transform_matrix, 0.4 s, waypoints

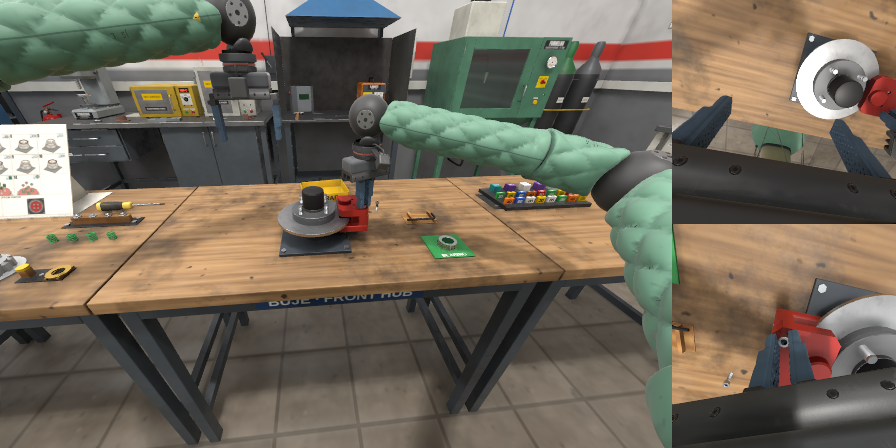R 720 -141 119, 0 0 -100, -42 91 0, 12. L 750 123 288, 0 0 -100, 0 -100 0, 110. Base. Head -6 31. Camera 152 -10 409, 85 -9 -53, -10 -99 0
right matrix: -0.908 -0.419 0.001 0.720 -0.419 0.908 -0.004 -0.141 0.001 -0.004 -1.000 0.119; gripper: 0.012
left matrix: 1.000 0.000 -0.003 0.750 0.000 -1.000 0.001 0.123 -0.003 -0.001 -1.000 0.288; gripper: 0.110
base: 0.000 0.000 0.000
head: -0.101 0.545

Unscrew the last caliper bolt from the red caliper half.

right matrix: -0.816 -0.578 0.000 0.720 -0.578 0.816 -0.001 -0.141 0.000 -0.001 -1.000 0.119; gripper: 0.000
left matrix: 1.000 0.000 -0.001 0.750 0.000 -1.000 0.001 0.124 -0.001 -0.001 -1.000 0.288
